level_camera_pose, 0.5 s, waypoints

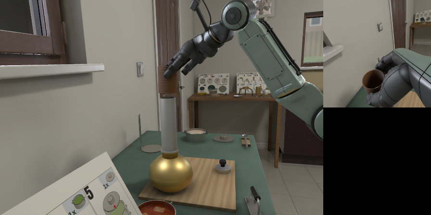R 21 25 735, -74 68 2, 3 -1 100, 53, tips 19 18 149, 31 90 150, 8 90 150, -13 51 67. Camera 426, -1 19 98, 100 5 0
R505506434426568502503499600053t500500500i500500500m500500500r500500500

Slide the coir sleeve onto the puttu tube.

R505508433426568502502500600039t502520497i499490498m500490497
